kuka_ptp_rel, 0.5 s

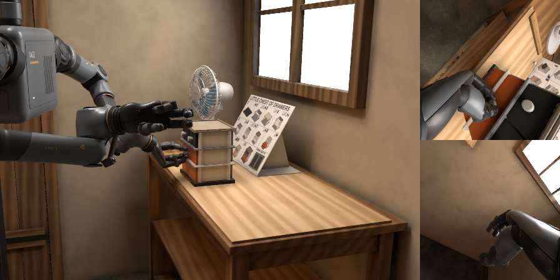R joints -1 73 -33 128 -52 -72 21, 517 -356 1098, 52 -85 12, 83 53 15, 50, tips 17 14 124, 27 80 125, 6 80 125, -13 40 67. L joints 20 74 -74 118 -15 -73 -83, 502 357 859, 95 30 -1, 11 -31 94, 10, tips 17 -30 124, 24 -57 125, 6 -56 125, -14 -43 57. Torso joints 675. Base. Camera 589 -1274 1262, 1 98 -21, 100 0 1

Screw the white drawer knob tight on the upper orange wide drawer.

R: PTP_REL {A1 -0.10, A2 0.06, A3 0.04, A4 0.11, A5 -0.05, A6 -0.06, A7 0.02}
R: GRIP(50.0)
L: PTP_REL {A1 8.58, A2 -13.78, A3 -12.31, A4 -14.95, A5 -4.09, A6 -28.74, A7 -31.61}
L: GRIP(0.0)
